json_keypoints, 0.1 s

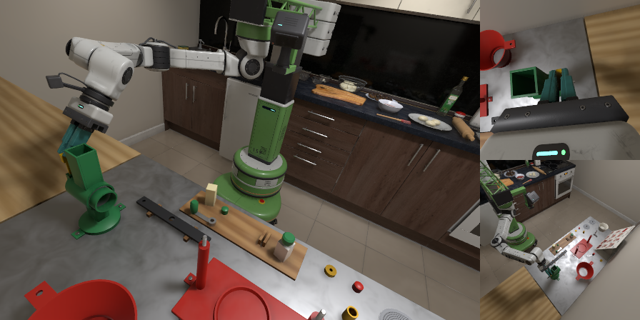R 1049 -44 205, 65 3 -76, 4 -100 0, 11. Base. Camera 1241 504 547, -74 -38 -56, -53 83 14
{"arm": {"points": [971.0, -47.1, 295.6, 1048.7, -28.6, 204.7, 1049.9, -59.2, 204.7]}, "base": [0.0, 0.0, 0.000]}

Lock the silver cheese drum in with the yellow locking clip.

{"arm": {"points": [969.9, -46.4, 274.1, 1047.9, -33.2, 183.2, 1048.7, -53.2, 183.2]}, "base": [0.0, -0.1, 0.000]}
